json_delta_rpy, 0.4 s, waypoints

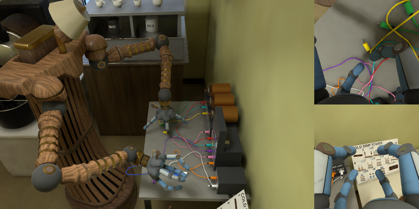R 793 -320 267, 98 -8 -18, -18 -70 -69, 76, tips 0 -48 179, 48 0 179, 0 48 179, -48 0 179. L 555 175 67, 0 0 -100, -43 90 0, 23, tips 0 21 163, 146 0 158, 0 -21 163, -146 0 157. Base. Camera 950 -1029 1328, -27 72 -64, 95 31 -5

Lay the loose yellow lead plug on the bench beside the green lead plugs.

{"right": {"position": {"x": 0.0, "y": -0.1, "z": 0.0}, "index": {"index_x": 0.7, "index_y": -0.8, "index_z": 0.1}, "middle": {"middle_x": 0.2, "middle_y": -0.1, "middle_z": 0.1}, "ring": {"ring_x": -0.3, "ring_y": -0.3, "ring_z": 0.0}}, "left": {"position": {"x": -21.8, "y": 2.2, "z": -51.0}, "rotation": {"roll": -0.4, "pitch": 0.5, "yaw": -2.3}, "thumb": {"thumb_x": 0.0, "thumb_y": 0.2, "thumb_z": 0.2}, "index": {"index_x": -0.1, "index_y": 0.0, "index_z": -0.3}, "middle": {"middle_x": 0.0, "middle_y": -0.3, "middle_z": 0.2}, "ring": {"ring_x": -0.1, "ring_y": 0.0, "ring_z": -0.1}}, "base": {"forward": -0.1, "left": 0.0, "turn_left": 0.0}}
